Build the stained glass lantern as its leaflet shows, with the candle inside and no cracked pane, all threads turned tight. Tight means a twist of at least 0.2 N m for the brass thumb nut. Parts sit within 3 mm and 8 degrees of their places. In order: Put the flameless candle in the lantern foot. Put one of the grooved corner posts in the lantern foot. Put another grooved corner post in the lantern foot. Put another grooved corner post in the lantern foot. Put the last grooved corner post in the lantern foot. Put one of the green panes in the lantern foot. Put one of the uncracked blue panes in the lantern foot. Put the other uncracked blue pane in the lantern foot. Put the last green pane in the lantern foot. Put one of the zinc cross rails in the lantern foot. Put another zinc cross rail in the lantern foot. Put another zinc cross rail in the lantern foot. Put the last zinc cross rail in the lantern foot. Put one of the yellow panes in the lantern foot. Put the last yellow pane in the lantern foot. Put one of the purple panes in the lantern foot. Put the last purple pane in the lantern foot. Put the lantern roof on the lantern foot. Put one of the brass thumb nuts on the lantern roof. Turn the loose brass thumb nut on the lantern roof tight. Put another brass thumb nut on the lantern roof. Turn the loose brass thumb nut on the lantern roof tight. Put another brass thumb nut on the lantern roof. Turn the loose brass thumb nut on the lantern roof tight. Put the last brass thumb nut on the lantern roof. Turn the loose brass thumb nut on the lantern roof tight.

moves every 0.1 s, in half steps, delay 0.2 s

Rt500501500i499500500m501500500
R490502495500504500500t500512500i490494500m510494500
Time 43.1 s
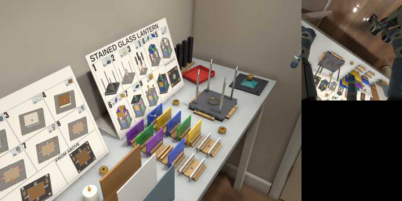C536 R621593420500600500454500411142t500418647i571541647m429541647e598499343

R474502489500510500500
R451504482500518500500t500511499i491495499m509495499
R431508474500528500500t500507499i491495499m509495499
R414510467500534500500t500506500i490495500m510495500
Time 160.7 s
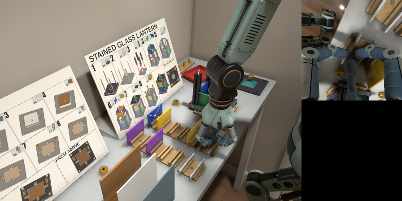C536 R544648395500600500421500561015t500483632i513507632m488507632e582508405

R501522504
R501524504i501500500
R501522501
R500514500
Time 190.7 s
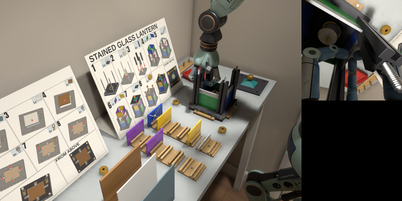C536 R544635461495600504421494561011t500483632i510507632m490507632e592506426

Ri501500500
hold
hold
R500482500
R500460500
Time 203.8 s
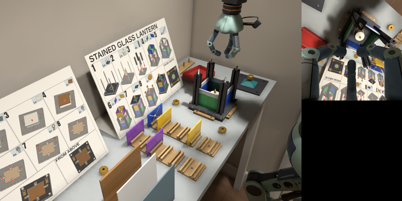C536 R562606462497600495440494420032t500476640i520512639m479512639e613496412

Rt500468498i529517498m471517498
Ri515509497m485509497
hold
hold
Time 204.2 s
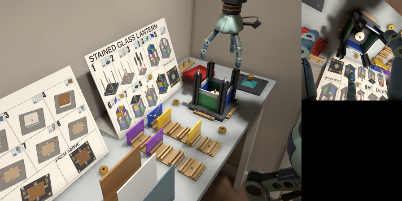C536 R562606462497600495440494420141t500422648i568539648m432539648e613496412

R499490496t500512500i490494500m510494500
R496480487500504500500t500513500m510494500
R492486470501510499500t500512499i491495499m509495499
R485500454501514499500t500507499i492496499m508495499
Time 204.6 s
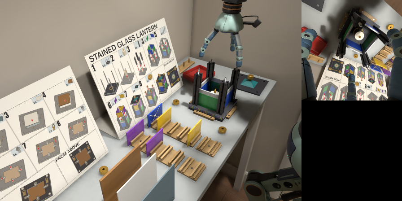C536 R561604462497600496439495421135t500425648i566538648m434538648e613496411

R478508434503518497500t500505499i491495499m509495499
R476512419503524497500t500504500i490494500m510494500
R472516412501532499500t500505500i490494500m511494500
R466522409500540497500t500507500i489494500m511494500
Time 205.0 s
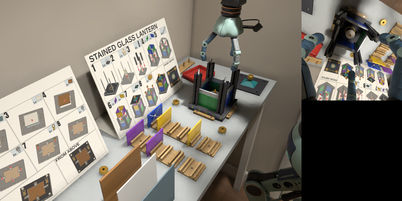C536 R558605450498600498430498429111t500435646i555532647m446531646e617495408

R460528417501550499500t500508500i490494500m511494500
R455534420500560500500t500508500i490494500m510494500
R451538428499570501500t500508500i490494500m510494500
R449542438499578501500t500508500i490494500m510494500
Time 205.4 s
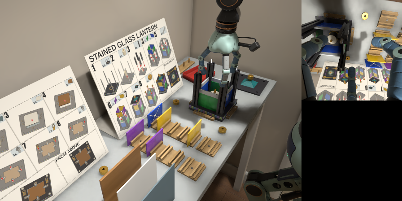C536 R550610431500600501410500456087t500443646i543525647m458524646e617495408

R450544445499578501500t500509500i490494500m510494500
R449544446499578501500t500512500i489494500m510494500
R452542449499576501500t500512500i489494500m510494500
R456542454499570501500t500512500i489494500m510494500
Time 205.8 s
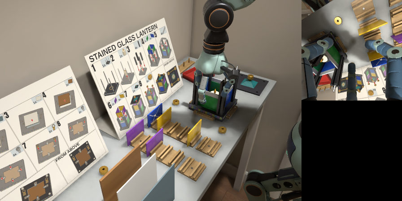C536 R540619417500600501401500512063t500453647i531518647m469518647e605498410

R465548464499556501500t500512500i489494500m511494500
R474552475499540501500t500512500i495497500m505498500
R488546487499522501500t500512500i495497500m505497500
R496532496500508503500t500512500
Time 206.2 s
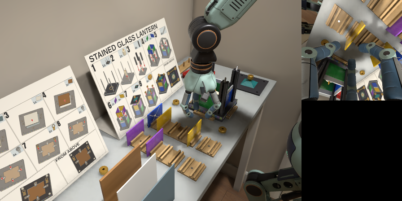C536 R531629408501600501417500556035t500468647i519511647m481511647e592503409

R500518500t500502499i494496498m506496498
R500506500499500501500t500504500i499499500m501499500
Rt500503499i496498498m504498498
Rt500507498i493496497m507496497
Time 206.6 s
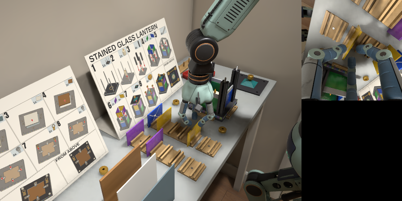C536 R530635407500600501421500561021t500479646i515508646m485508646e585506409

Rt500501500i499500500m501500500
R500508500t500500501i503502501m497502501
R500516500m495503502
R500520500
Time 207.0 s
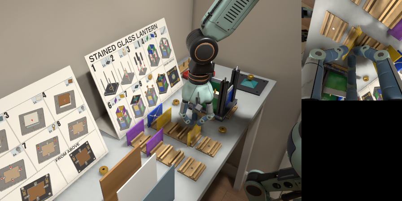C536 R530635407500600500421500561012t500483645i511506645m489506645e585506409

R500522500
R500520500
R499516501
R500510500
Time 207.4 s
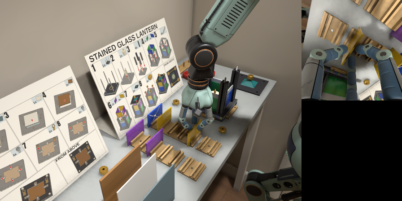C536 R530639407500600500421500561019t500482647i515509646m485509646e582507409

hold
R500500500
Rt500505500i496498500m503498500
hold
Rt500505500m504498500
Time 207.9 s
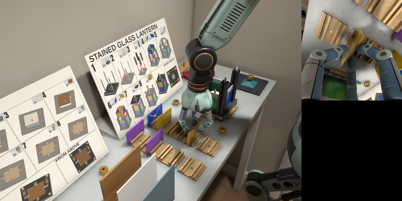C536 R530641407500600500421500561019t500482647i515509646m485509646e581509409

Rt500505500i496498500m504498500
Rt500505500i496498500m504498500
Rt500505500i496497500m504498500
Rt500500499i496497500m499500500
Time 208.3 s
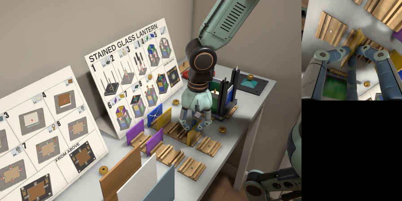C536 R530641407500600500421500561010t500488647i512507646m488507646e581509409

Rt500499499i495496500m499500500
Ri495496499
Rt500506498i496497497m505496498
Rt500512495i491494493m512493494
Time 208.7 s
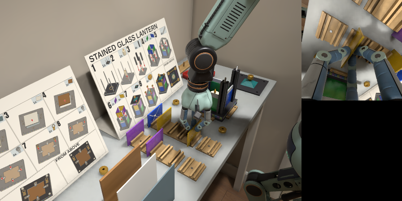C536 R530641407500600500421500561007t500488647i508506648m489507647e581509409

Rt500517492i486490489m517490489
Ri486489489m515490490
Rt500515492i486488489
hold
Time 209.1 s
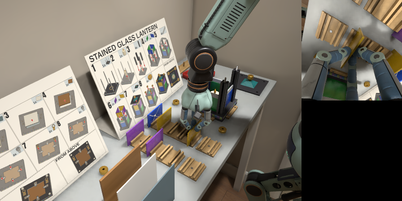C536 R530641407500600500421500561002t500490647i506505646m493506646e581509409

Rm512489491
hold
R500496500
R500482500
R501466501i487487490
R510454505
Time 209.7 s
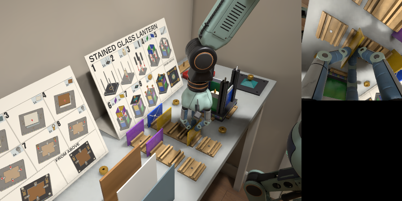C536 R530640407500600500421500561001t500491647i505505646m493505645e581508409

R519448509
R536438516
R553430522
R561424526i488487490m512488491
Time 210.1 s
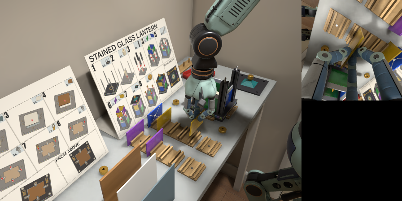C536 R532631408499600500421500561001t500490647i505505646m493505645e589504409

R566420532
R566422537
R561426547500500497500
R556436562
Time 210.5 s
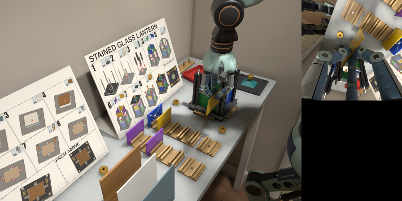C536 R546613415499600500421499561001t500490647i505505646m494505645e611496409

R550444576499500496500
R544456587i489486490m511488491
R535470590500500494500
R527480578500500494500
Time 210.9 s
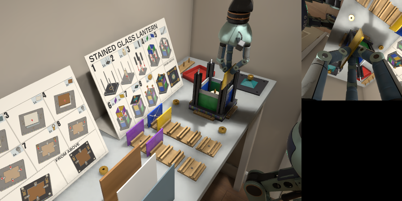C536 R558599429500600498421501561001t500490647i505505646m494505645e628493404

R521488562500500494500i485490489m514491490
R514504539
R505518520
R501514507
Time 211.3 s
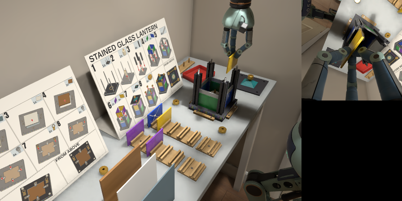C536 R564596444502600498421503561001t500490647i505505646m494505645e626493402

hold
hold
R503508500
R503518500500498500500
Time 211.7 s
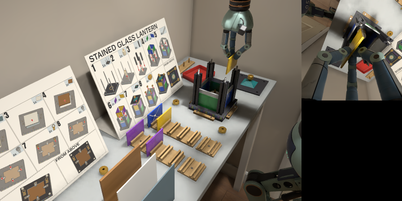C536 R564598446503600498421504561001t500490647i505505646m494505645e624494403

R503522500
R503522500
R500520500
R500516500
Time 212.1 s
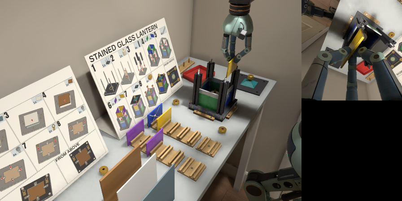C536 R565602446503600498420504560001t500490647i505505646m494505645e623494403

R500512500
R500510500
hold
hold
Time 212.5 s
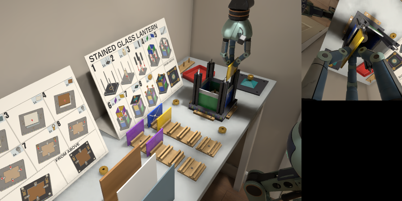C536 R565605446503600498420504560001t500490647i505505646m494505645e621494405

R500500500
hold
R500502500
R500516500
R500534500
R499548501
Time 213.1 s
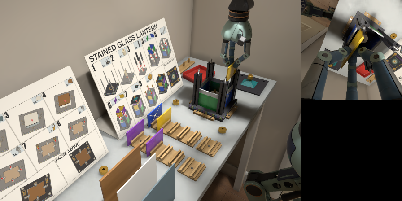C536 R565606446503600498420503560001t500490647i505505646m494505645e621494405

R499552501
R500544500
R500526500
R500512500
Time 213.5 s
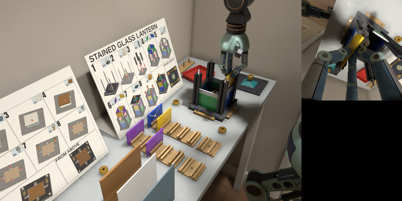C536 R565617446503600498420504560001t500490647i505505646m494505645e615495409

R500504500
hold
hold
Rt500508496i492494495m507495495
Rt500501500i499500500m501500500
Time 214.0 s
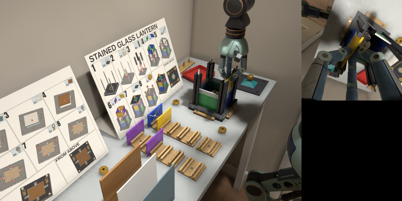C536 R565619446503600498420504560001t500490647i505505646m493505645e613496411

Rt500498500i502501500m498501500
Rt500496500i504502500m497502500
Rt500494499i506502500m496501500
Rt500495499i506502500m495501500
Rt500497500m496501501
Ri503500500m497501501
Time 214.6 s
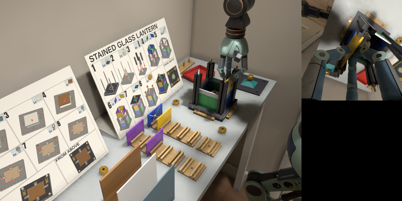C536 R565619446503600498420504560010t500485647i510507646m490507646e613496411

Rt500501500
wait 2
R500484500
R500464500t500498500i502501500m498501500
R500446500
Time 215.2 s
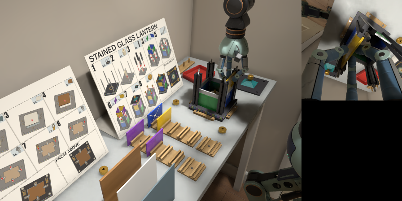C536 R565619446503600498420504560015t500484647i513508646m487508647e613496411

R497436500m498501500
R494444500
R489460497
R472486490
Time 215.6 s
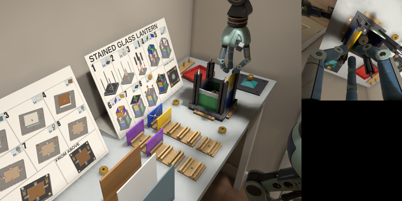C536 R565608446503600498420503560019t500482647i515509646m485509647e619494406

R456508484
R437524478
R423532475500500503500
R417536470501502504500
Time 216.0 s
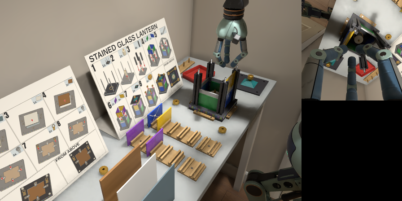C536 R559604444503600498420504560020t500482647i515509646m485509647e619494407

R412538469
R412540469
R412540469500500503500
R412538469
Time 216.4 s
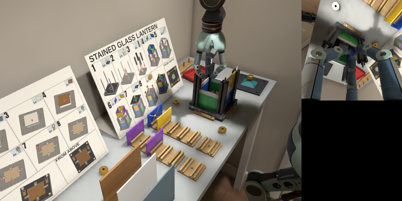C536 R541612438503600499421502561020t500482647i515509646m485509647e605498413

R410538469501500504500
R411540470
R417540470
R433546477500502503500
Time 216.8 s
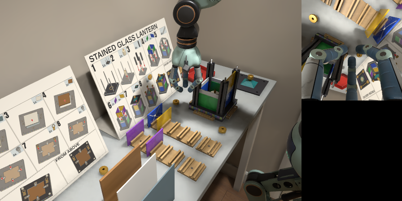C536 R522620431502600500421502561020t500482647i515509646m485509647e588505415

R453550483
R476544492500500503500
R492534497
R499520501
